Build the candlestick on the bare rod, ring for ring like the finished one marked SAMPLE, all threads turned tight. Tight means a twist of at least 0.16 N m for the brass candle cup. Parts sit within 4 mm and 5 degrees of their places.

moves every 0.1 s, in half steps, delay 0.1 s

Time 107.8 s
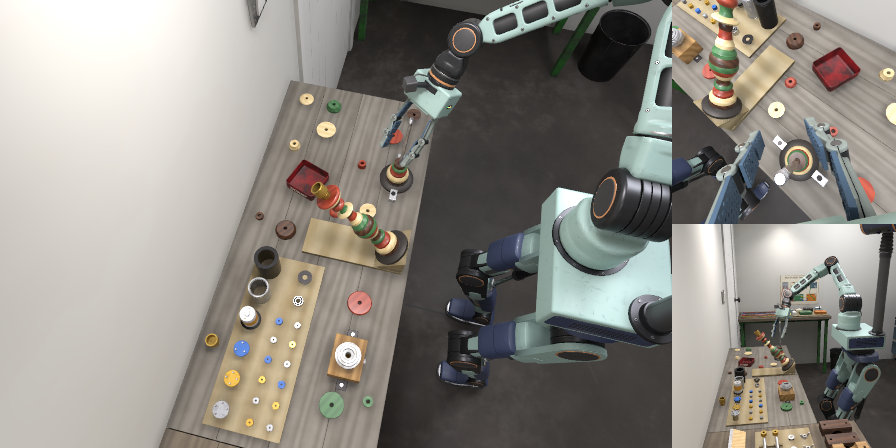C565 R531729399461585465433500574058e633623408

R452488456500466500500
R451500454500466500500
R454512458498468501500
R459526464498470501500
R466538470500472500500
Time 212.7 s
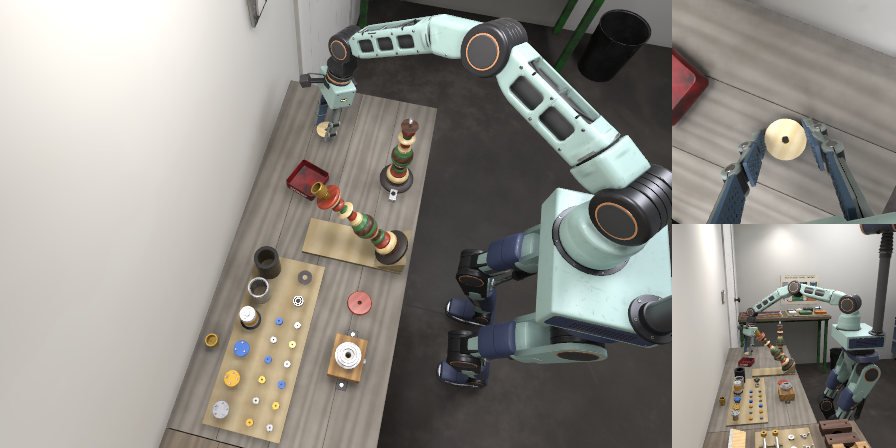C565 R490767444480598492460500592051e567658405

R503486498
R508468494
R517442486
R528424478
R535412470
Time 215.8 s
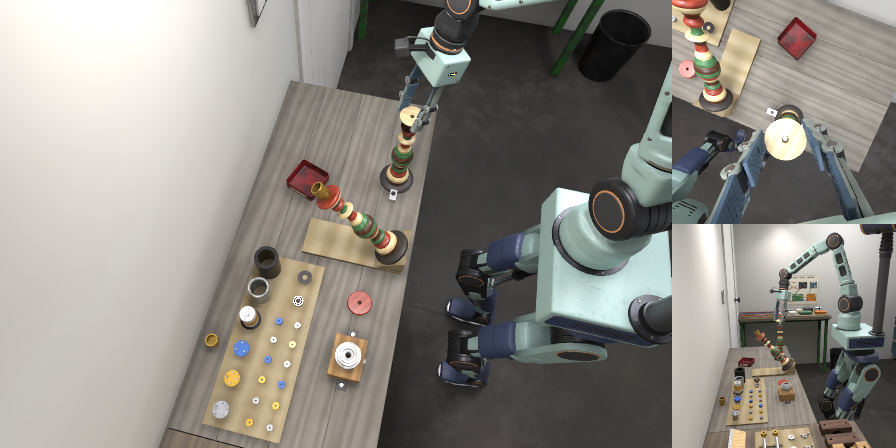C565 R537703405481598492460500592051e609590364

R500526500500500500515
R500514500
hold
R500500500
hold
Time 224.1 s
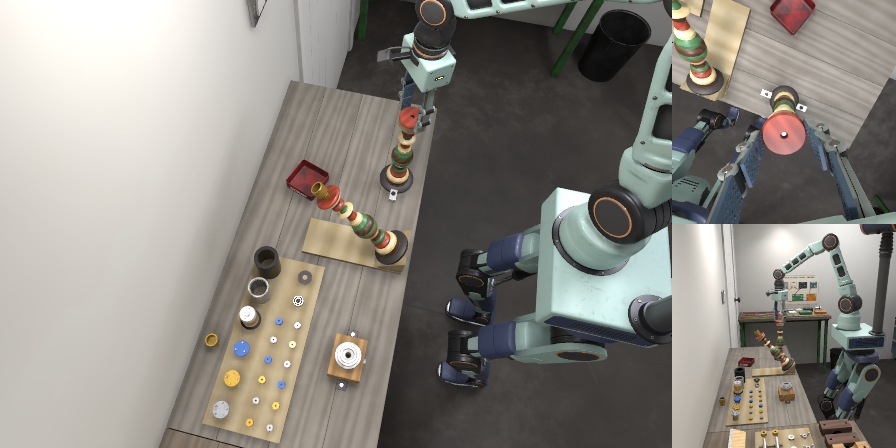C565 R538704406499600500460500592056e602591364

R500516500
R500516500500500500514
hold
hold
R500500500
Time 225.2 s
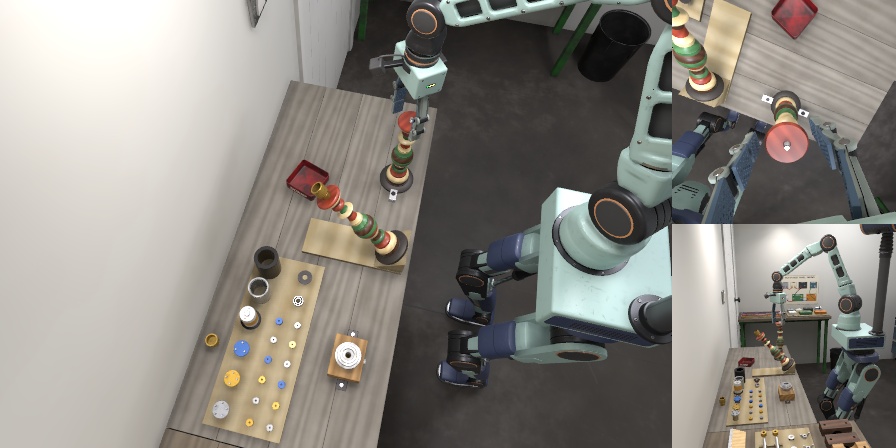C565 R534707404499600500460500592070e600592366

R410496467500500503500
R404496466500502503482
R403496467499504506500
R401496468498506507500
R402500470498506507500
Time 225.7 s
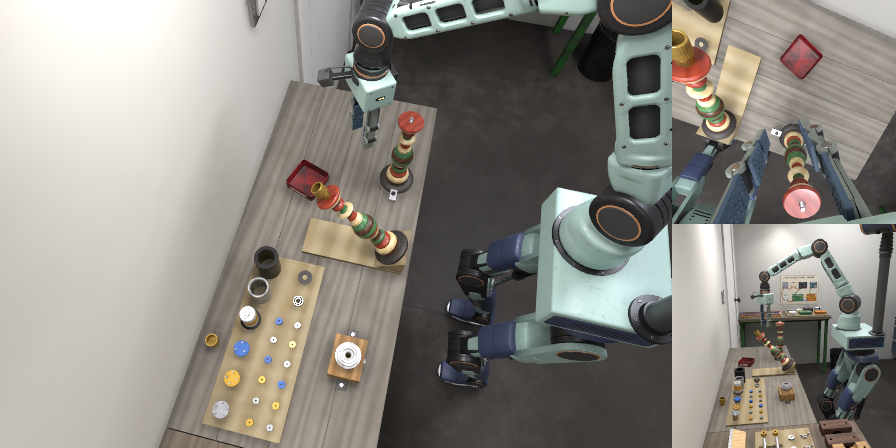C565 R510706395498600499462500592044e587598369

R404504469496506508500
R407508463497508510500
R410510457497508510500
R415516447497508510500
R420520438497508510500
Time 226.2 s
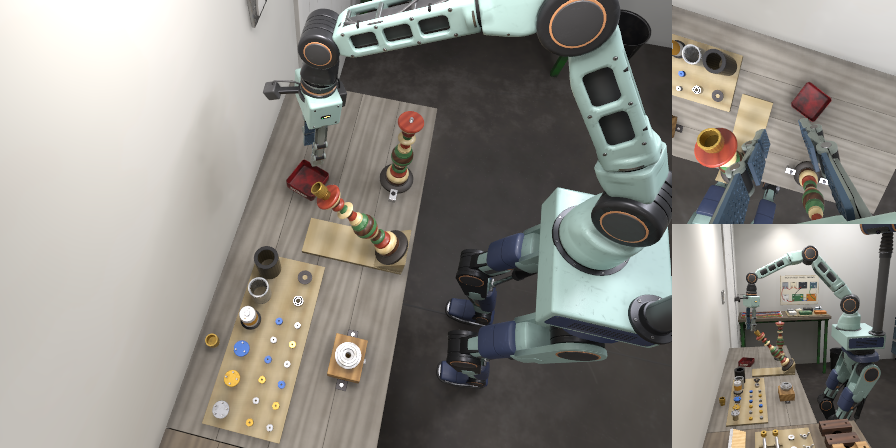C565 R484707385491600497468500595044e571608370

R428524435499508511500
R431526429499508511500
R435528427497508512500
R439532423496508511500e467524478
R445534424497508510500e467526475
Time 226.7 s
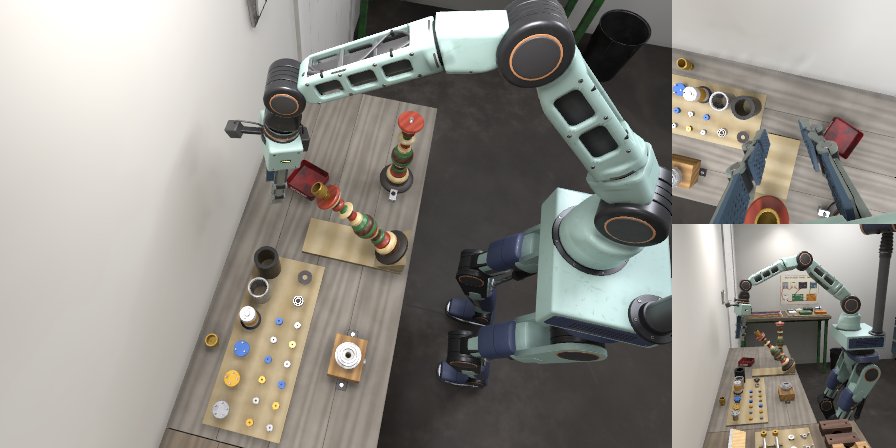C565 R463714364481598495476500597044e559616363

R445536421499508511500
R450538420499510511500
R453540418497508510500
R454544419497508510500
R455546421499508511500
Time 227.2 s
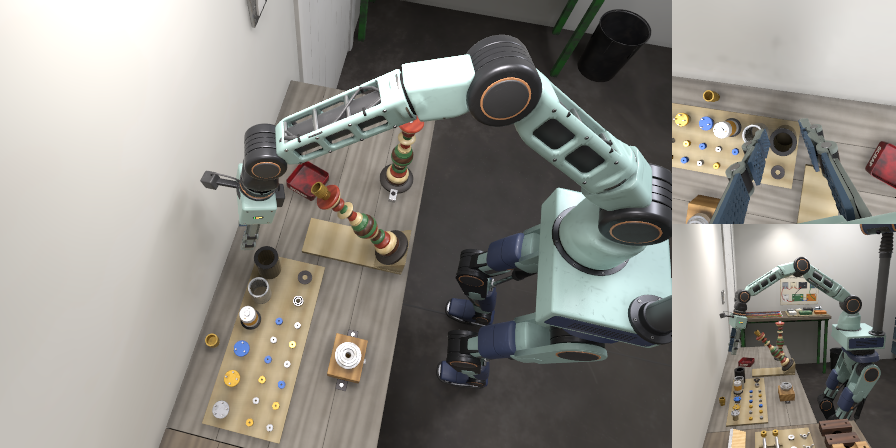C565 R450724344474596495483501599044e550623354

R461548421500508510500
R461548419499506508500
R463550417499506508500
R464552419499506508500
R465552420501506507500
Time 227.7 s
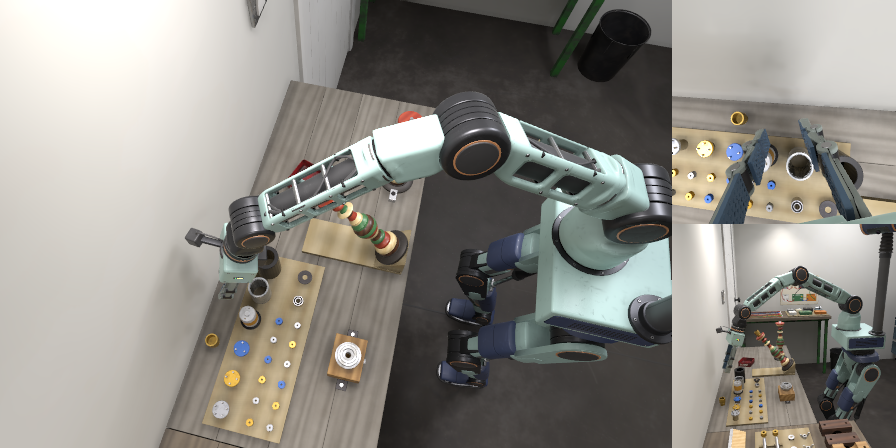C565 R438739319465594496491501600044e541634339

R466556422499504506500
R469556425
R472552433500502503500
R482542451
R489532470
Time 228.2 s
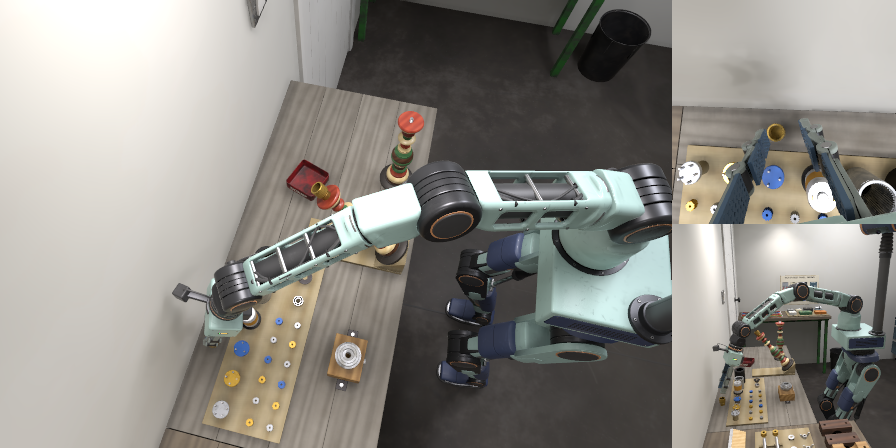C565 R430753299463593497494501600044e534653324

R494516489
hold
hold
hold
R500512500
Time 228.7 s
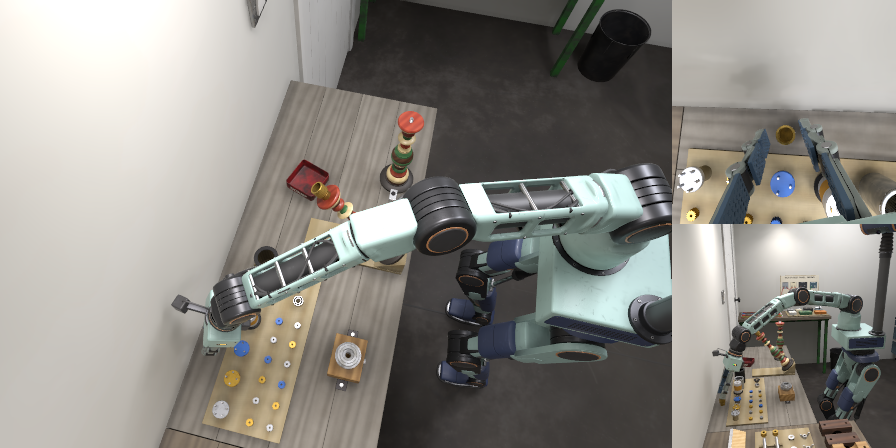C565 R429756297462593497494501600044e534658321

R500526500
R500534500
R500530500500500500493
R502520499
R502512499
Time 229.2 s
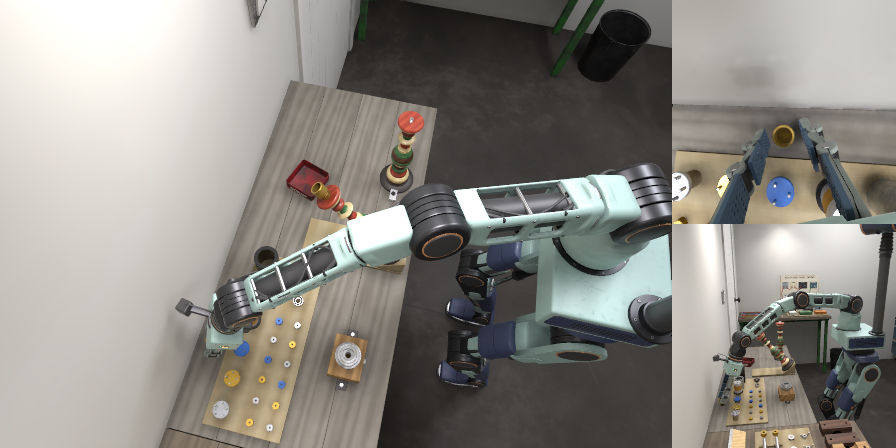C565 R429763297462593497494501600043e533663320

hold
hold
R498498501500500500478
hold
R500500500
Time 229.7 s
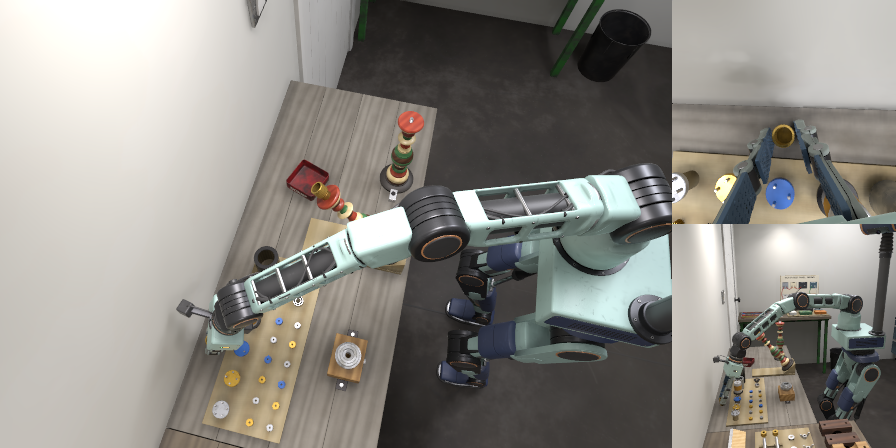C565 R429764297462593497494501600027e533664320

hold
hold
hold
R500498500500498500500
R503484500
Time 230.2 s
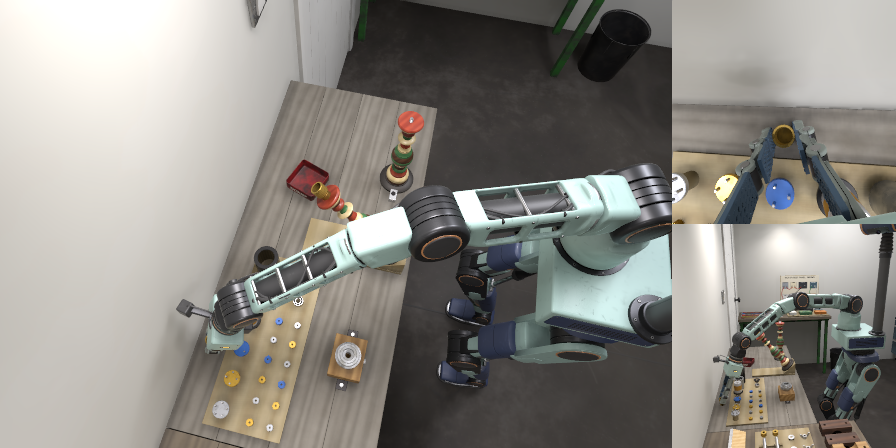C565 R429764297462593497494501600027e533664320

R505464503500496500500
R512436509500490500500
R521416517500486500500
R531408526500484500500
R542410531499482498500
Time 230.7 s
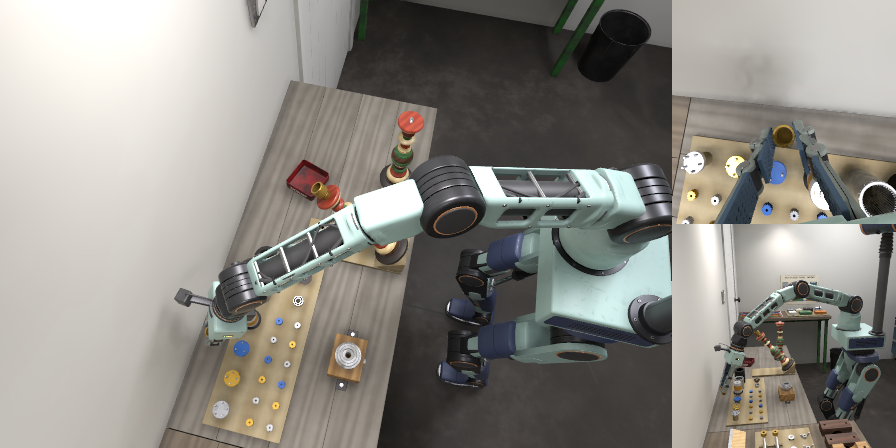C565 R432749299462592494485500599027e535650324

R549416536499480498500e535412564
R552420540500478497500
R555426543500476497500
R558428544500474497500
R560434544499474498500
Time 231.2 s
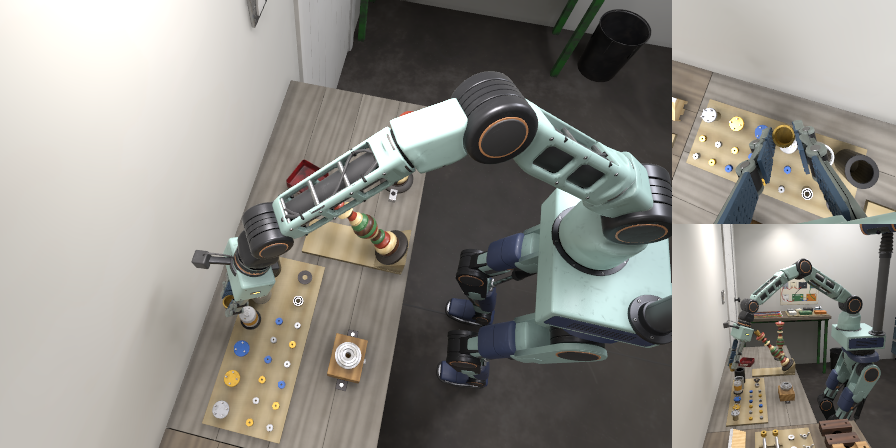C565 R446727310464592487466500594027e546626340

R562436546499474498500
R561442548500474497500
R562444550502472499500
R565446550499472498500
R567450552499472498500
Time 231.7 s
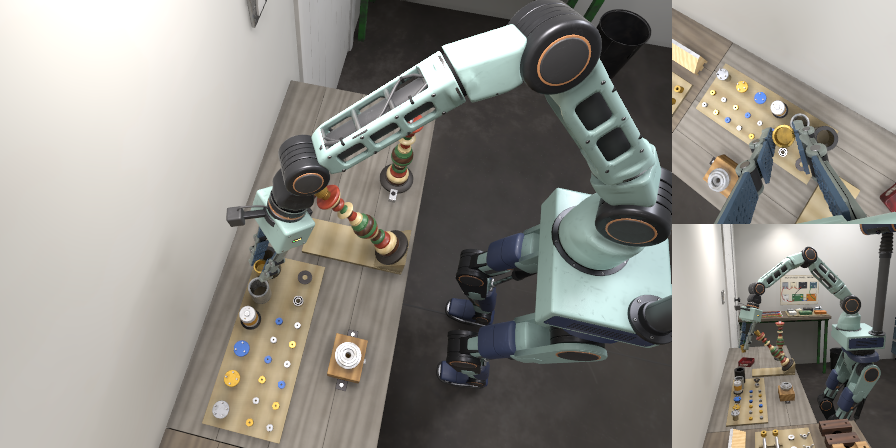C565 R463710323468592479443499582027e562611356

R566454555499472498500
R566458555499472498500
R565462556499472498500
R564466559499472498500
R568470564500472497500
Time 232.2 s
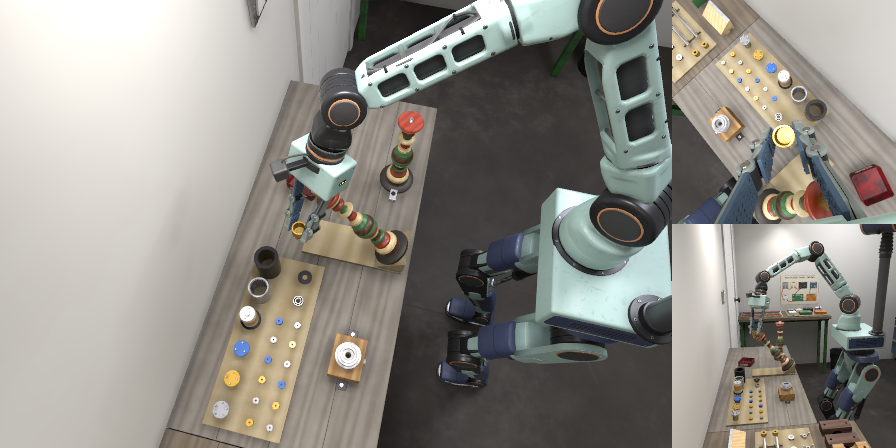C565 R480700336474592472426499567027e579603369

R568474566499472498500e554492539
R566478568500472500500e551496539
R566482570499472498500
R565486573499474498500
R565488576499474498500
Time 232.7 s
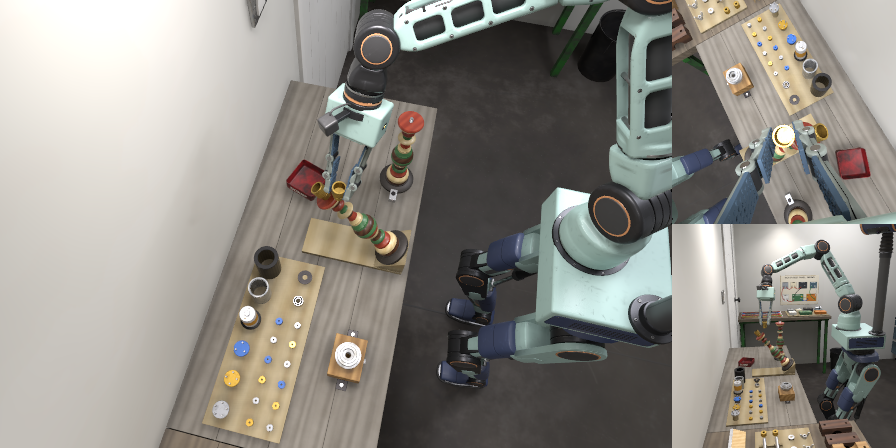C565 R500693356483593466410499543027e594600378

R564492577500476500500
R563496580500478500500
R564498582500478497500
R562500581500478497500
R560506583502482499500
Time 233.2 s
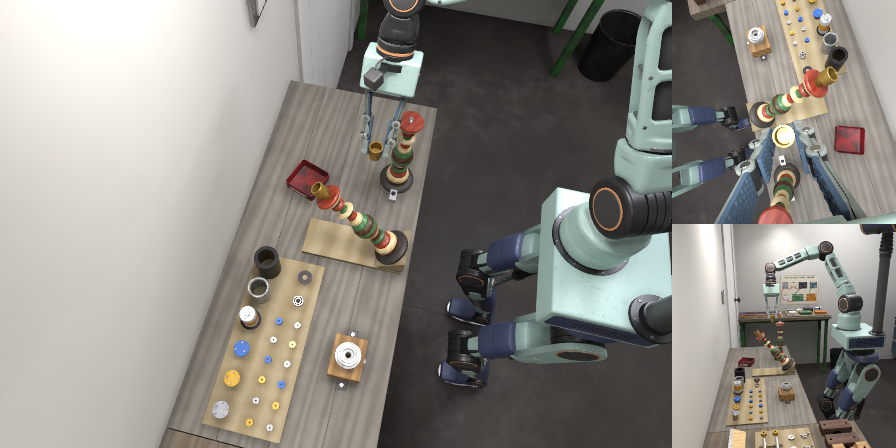C565 R517691378491593463403499522027e605601385

R563508586500484500500
R564510584500488500500
R559514581500494500500
R549518568502496499500
R539522556e519520524
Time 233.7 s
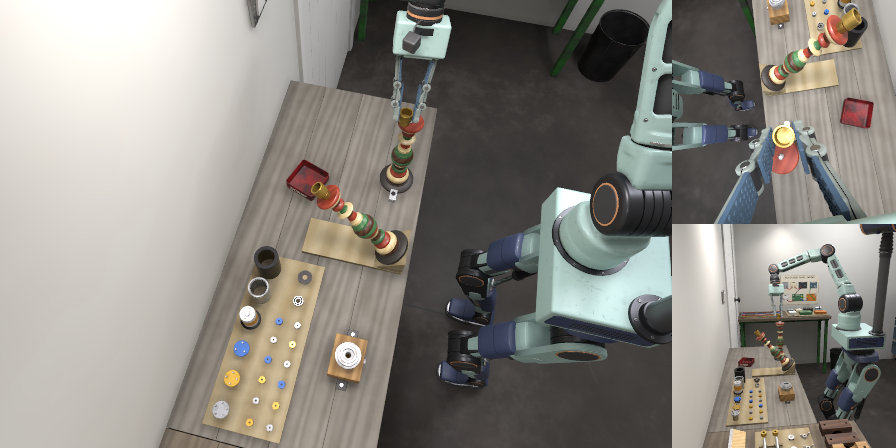C565 R534694401495593463401499511027e614605392

R519520531
R507518509
R500518500
R499518498
R500510500
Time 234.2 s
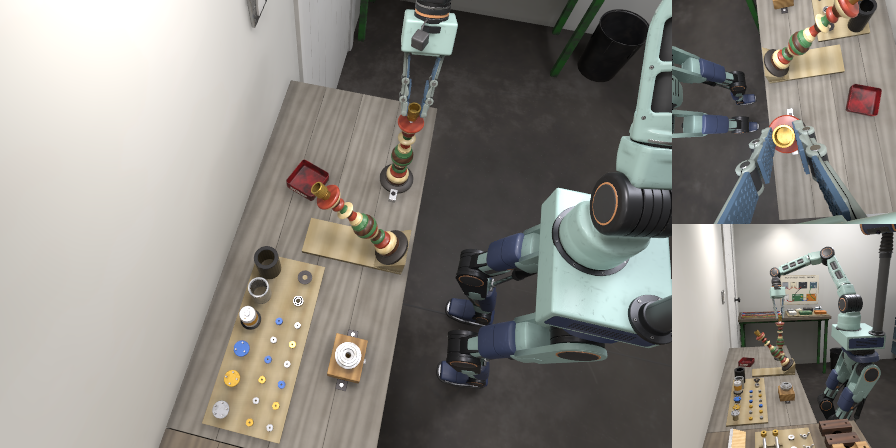C565 R538700407496593463401500511027e617609396

hold
R500502503
hold
R500500500
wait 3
R500500500500500500513
hold
hold
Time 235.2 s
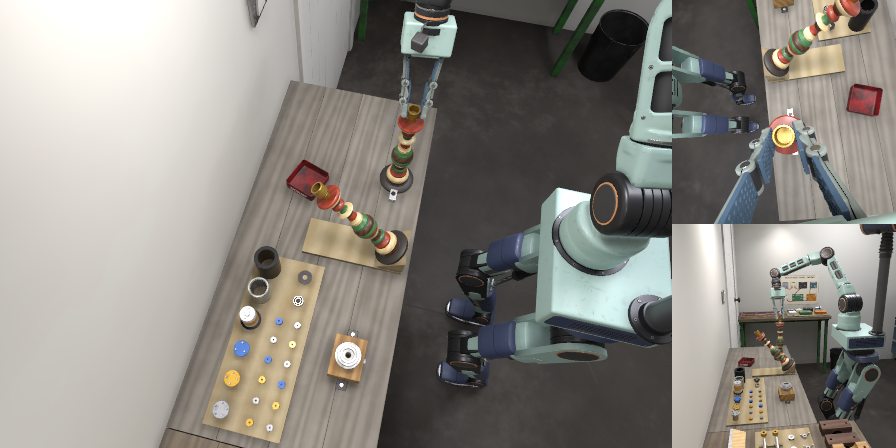C565 R538700407496593463401500511027e616609396

hold
R500500500
R500500500504500499500
R500502500512500499500
R499500498522502498500
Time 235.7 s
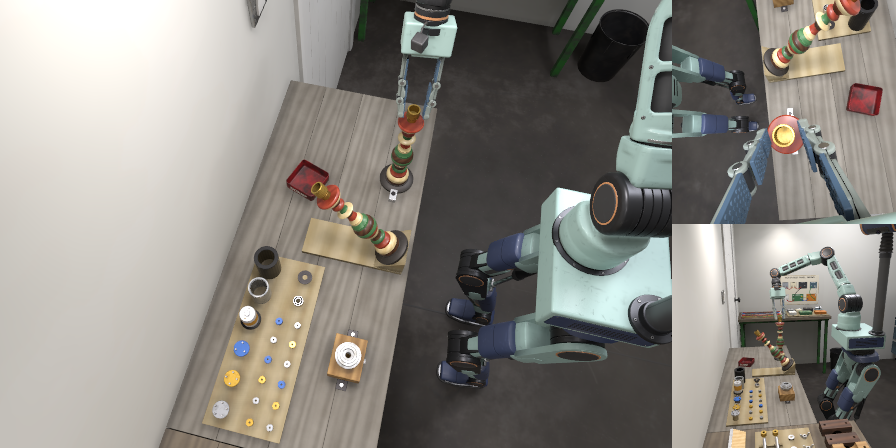C565 R538700407496593464401500511040e616608396

R499498498530502496500
R500498497535500496500
R499498496536500497500
R499498496529500498500
R500498497519500498500
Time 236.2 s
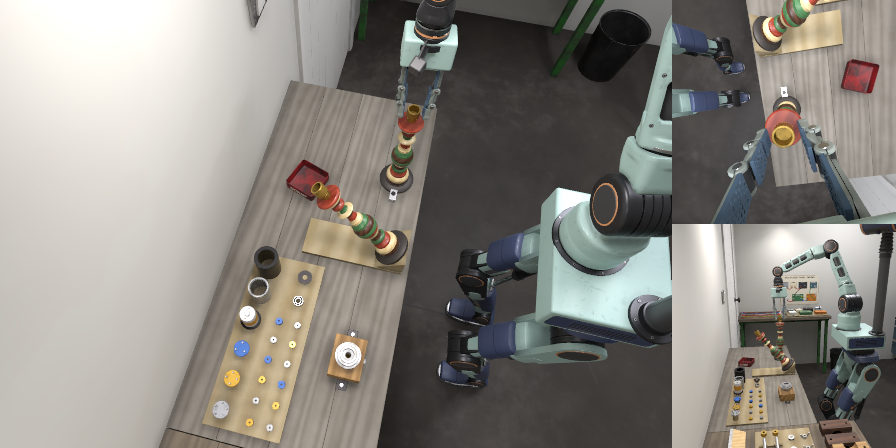C565 R538700406498600491401499511040e614598381

R500500500509500498500
hold
hold
R500500500500478500497
R500500500500454500500
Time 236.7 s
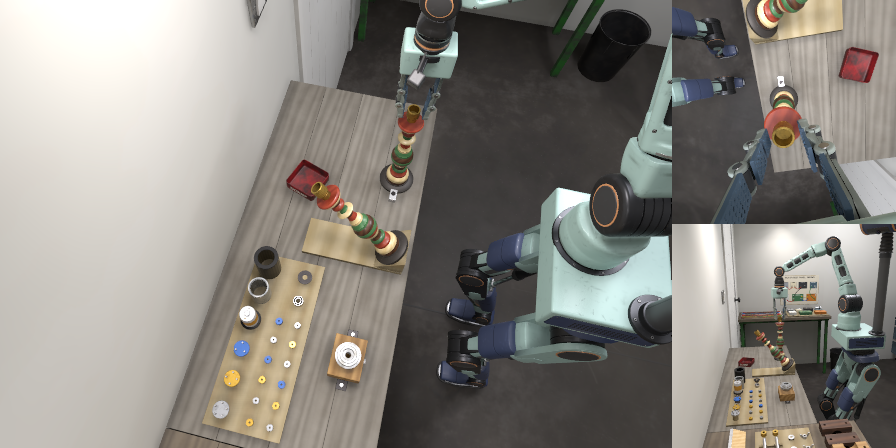C565 R538700406499600500401499511040e613595376

R500500500500434500500
R500500500500418500500
R500502500500412500500e523520535
R500502500500414500500
R500500500500426500500
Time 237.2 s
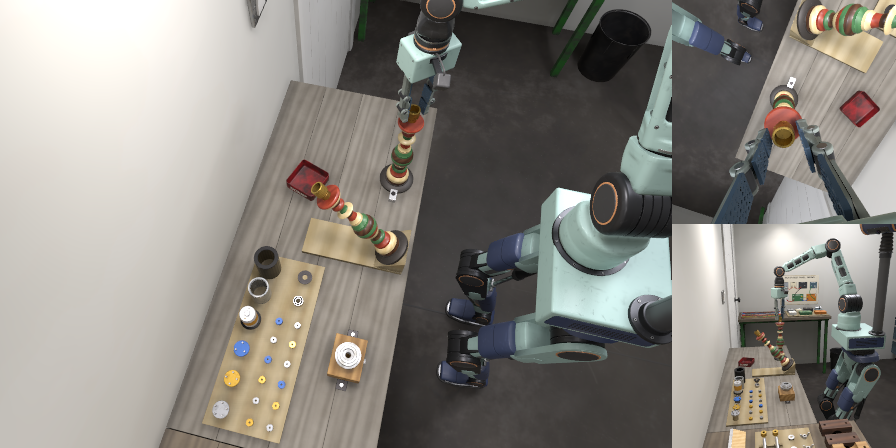C565 R538700406500600500414500449037e617598383

R500498500500444500500
R500500500500472500500
R500502500500492500500
hold
hold
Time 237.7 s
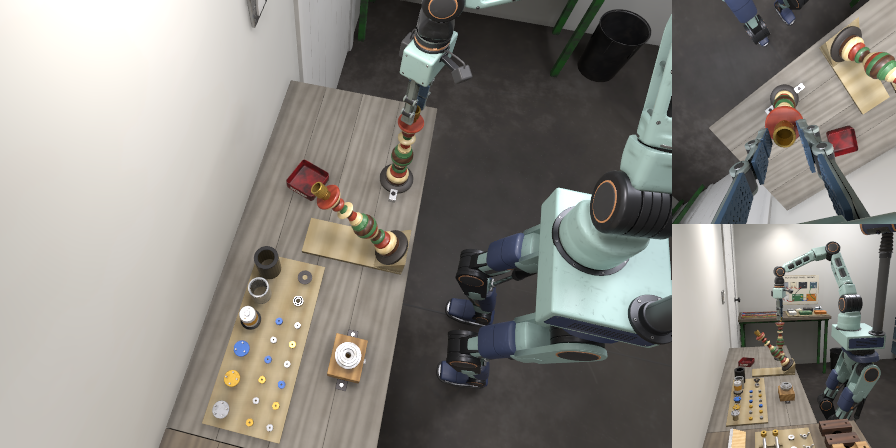C565 R538700406500600500442500418037e619601387

R500500500498516501485
R500500500498536501500
R500500500500558500500
R500500500500578500500
R500500500500592500500
